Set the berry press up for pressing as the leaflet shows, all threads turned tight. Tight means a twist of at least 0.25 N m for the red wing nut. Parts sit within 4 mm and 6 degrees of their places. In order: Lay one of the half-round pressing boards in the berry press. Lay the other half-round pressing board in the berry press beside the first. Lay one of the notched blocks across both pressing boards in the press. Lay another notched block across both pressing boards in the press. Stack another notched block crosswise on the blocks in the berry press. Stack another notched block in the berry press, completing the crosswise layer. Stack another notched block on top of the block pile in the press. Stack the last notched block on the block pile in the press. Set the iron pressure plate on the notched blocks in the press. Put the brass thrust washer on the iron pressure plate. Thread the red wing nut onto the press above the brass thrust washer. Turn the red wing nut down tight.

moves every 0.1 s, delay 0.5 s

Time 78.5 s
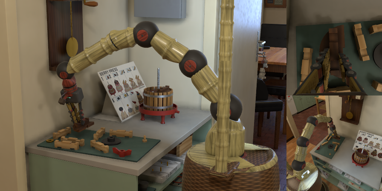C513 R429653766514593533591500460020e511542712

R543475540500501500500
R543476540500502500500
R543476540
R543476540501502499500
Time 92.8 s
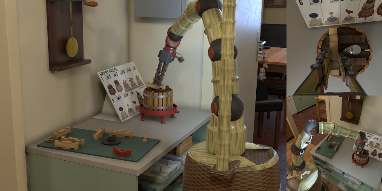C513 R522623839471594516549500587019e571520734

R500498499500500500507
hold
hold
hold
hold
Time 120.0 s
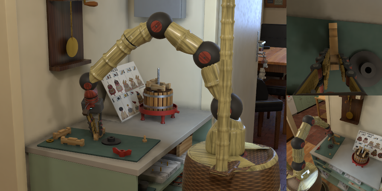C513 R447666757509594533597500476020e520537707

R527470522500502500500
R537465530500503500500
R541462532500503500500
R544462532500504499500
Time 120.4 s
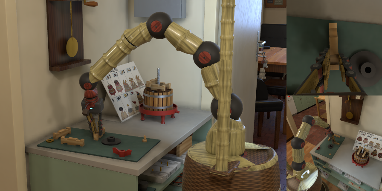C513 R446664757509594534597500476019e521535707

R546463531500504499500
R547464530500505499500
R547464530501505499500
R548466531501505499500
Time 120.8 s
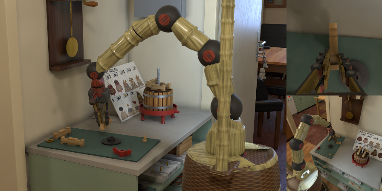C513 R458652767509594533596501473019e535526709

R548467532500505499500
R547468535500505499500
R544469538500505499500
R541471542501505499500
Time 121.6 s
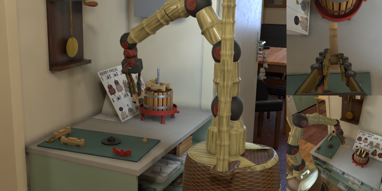C513 R497623795513594531592501461019e561515709

R524496545501503499500
R519504537
R514509528
R510511517502501500500
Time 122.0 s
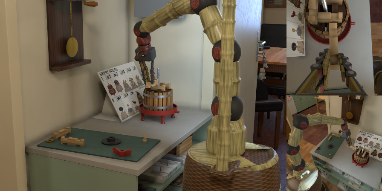C513 R513612815515594530589500455019e563515716

R508509510501501500500
R504504503
R501501500
R500499499
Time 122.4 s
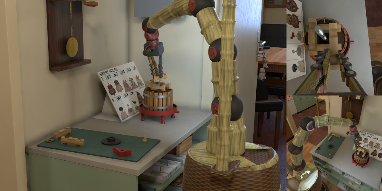C513 R522612833516594529588500452019e562519726

hold
hold
hold
R500498497
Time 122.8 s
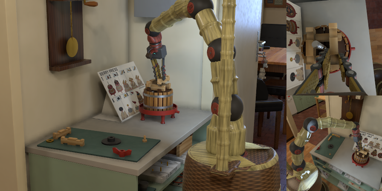C513 R525616837517594530587500451019e562520729

hold
R500498497
hold
hold
hold
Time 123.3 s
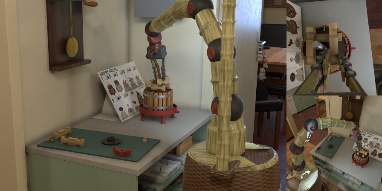C513 R525616837517594530587500451019e562520729

R501500500
R500502500500501500500
R500504500
R500504499
R501504498
R501505498501500500500
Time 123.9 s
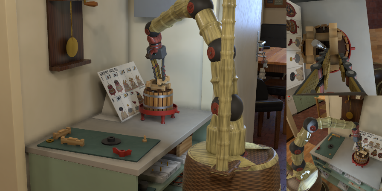C513 R525616837517594530587500451019e562520729

R501505498
R500504499
R500501499
hold
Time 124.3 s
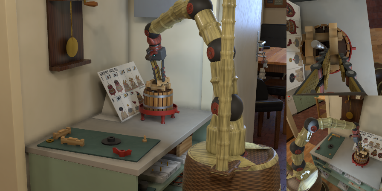C513 R524619838517594529587500450019e561521730

hold
R500499499500500500510
R500498499500500500507
hold
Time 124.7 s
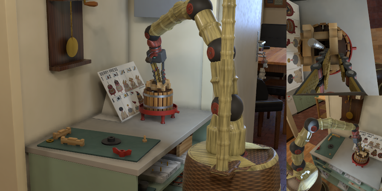C513 R525621837517594530587500450019e561521730

hold
hold
R501496498
R499487495
R495479489500499500500
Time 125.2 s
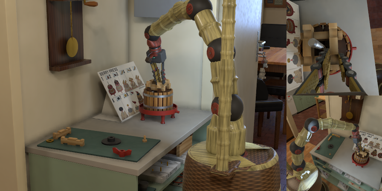C513 R524621838517594530587500450022e561521730

R486482475500495500500
R478492460500490500514
R469501451500485500500
R462506449500481500500
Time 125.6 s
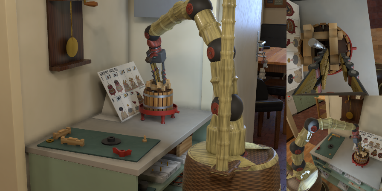C513 R524619837517594530587500450027e561521729

R458513452500479500500
R457518455499477500500
R456522457499476500500
R455524458499475501500
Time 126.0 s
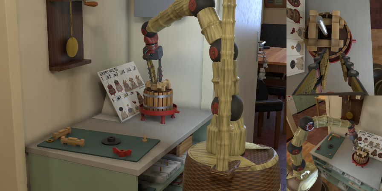C513 R515616822513594533593500463027e563516718

R455526459499473501500
R455526459499472501500
R456526459499472501500
R456525458499472501500
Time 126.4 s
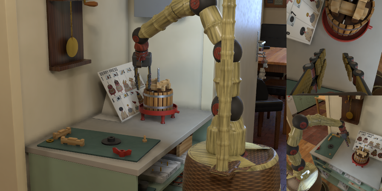C513 R497623803503593536600499495041e562515710

R456522456500472501500
R456518454500473501500
R456514453499474501500
R456512453499474501500
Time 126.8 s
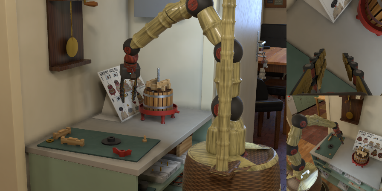C513 R478635785489594533594499534041e557516707

R455511454499475501500
R456512455499477501500
R459513459499481502500
R465516464499484501500
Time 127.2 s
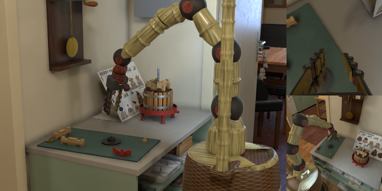C513 R459643765477594527573498568041e550519705

R471516472499487501500
R477515478499491501500
R484512485499495501500
R490509490499497501500
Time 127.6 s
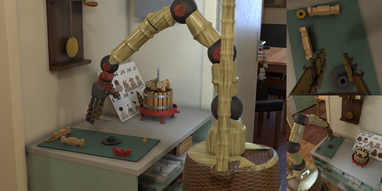C513 R440649746470594518547498588041e540522702

R495504496
hold
hold
hold
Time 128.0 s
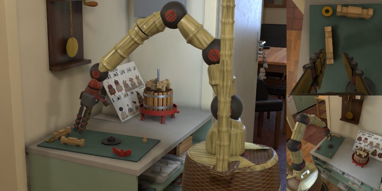C513 R430656735468594513535499594041e532527701

hold
hold
R502499501
R502499502
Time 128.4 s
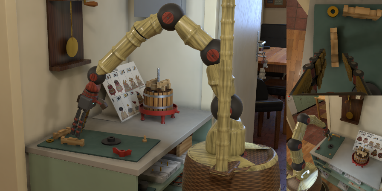C513 R428658734467594512533500594041e531528701

hold
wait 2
R498507501
R495516502499500500460
R494519502
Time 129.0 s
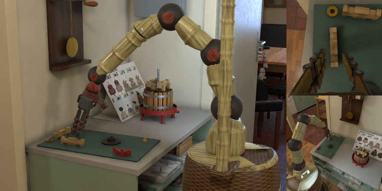C513 R428658735467594512533500594041e530528702

R495514502500500501500
R498506501
hold
hold
hold
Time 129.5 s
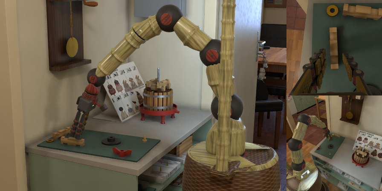C513 R427663735468594511533500594041e526531703

hold
hold
R501491501
R504483503
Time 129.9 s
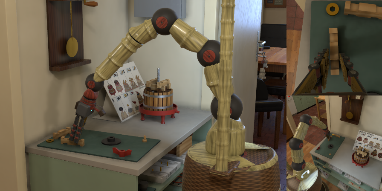C513 R425666735467594512533500594020e525532703

R514477514
R526477526500501500500
R535474536500502500500
R539472540
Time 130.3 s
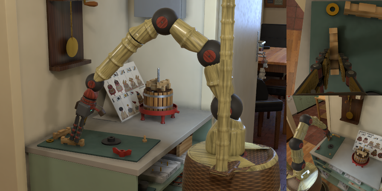C513 R425666735467594511533500594019e525532703

R540471542500502499500
R540473542500502499500
R540474542500503499500
R540473542501503499500
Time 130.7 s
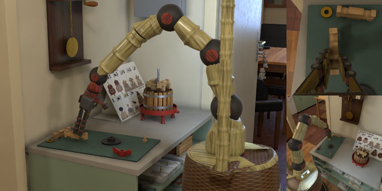C513 R432657743466593512534500594019e535526706

R540472542501503499500
R541473542
R541474542500502499500
R541474543500503499500
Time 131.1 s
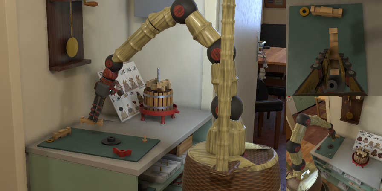C513 R449645761466593512537501593019e548520709

R541474543501503499500
R541474543501503499500
R541474542501503499500
R540474542501503500500
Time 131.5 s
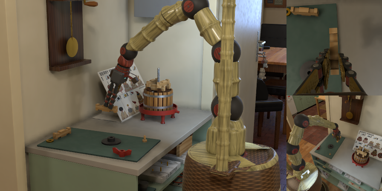C513 R466634779467593513540501592019e558517710

R540475543501503500500
R541477543500503499500
R541478542
R541480541501502499500
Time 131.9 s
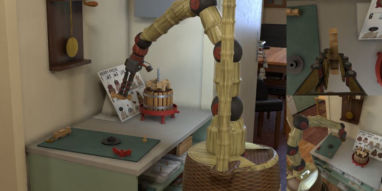C513 R483624798468594515543501590019e565515713

R539486538501502499500
R535491534501502500500
R529496528
R524500521501501499500
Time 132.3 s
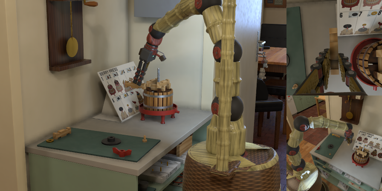C513 R500614816468593516546501589019e570515719

R517503514
R512504509
R506502504
hold
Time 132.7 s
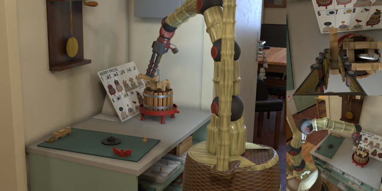C513 R516609832468593516548501588019e572517726

hold
hold
hold
hold
